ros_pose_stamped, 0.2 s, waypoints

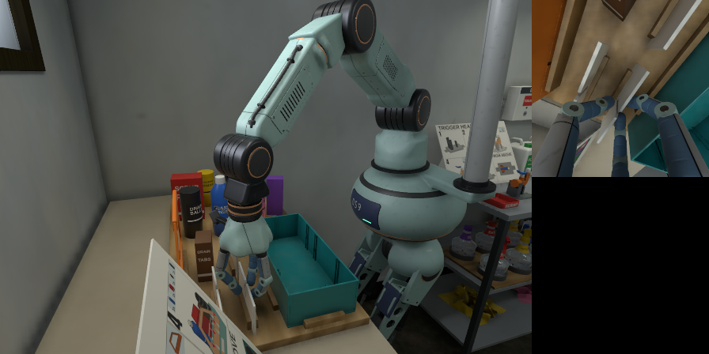R 519 274 73, 0 1 -100, -100 1 0, 21, tips 0 -18 146, 16 9 147, -16 9 147. Base. Camera 616 726 455, -27 -90 -33, -96 29 0
pose: {position: {x: 0.5189, y: 0.2738, z: 0.0733}, orientation: {x: -0.704, y: 0.710, z: 0.003, w: 0.002}}
gripper: {position: 0.0206}
thumb: {thumb_x: 0.0000, thumb_y: -0.0184, thumb_z: 0.1464}
index: {index_x: 0.0159, index_y: 0.0089, index_z: 0.1465}
middle: {middle_x: -0.0160, middle_y: 0.0089, middle_z: 0.1466}
base: {forward: 0.0000, left: 0.0000, turn_left: 0.000}

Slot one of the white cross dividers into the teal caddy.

pose: {position: {x: 0.5190, y: 0.2741, z: 0.0732}, orientation: {x: -0.704, y: 0.710, z: 0.003, w: 0.003}}
gripper: {position: 0.0210}
thumb: {thumb_x: 0.0000, thumb_y: -0.0185, thumb_z: 0.1464}
index: {index_x: 0.0162, index_y: 0.0091, index_z: 0.1467}
middle: {middle_x: -0.0163, middle_y: 0.0091, middle_z: 0.1467}
base: {forward: -0.0001, left: -0.0002, turn_left: 0.000}
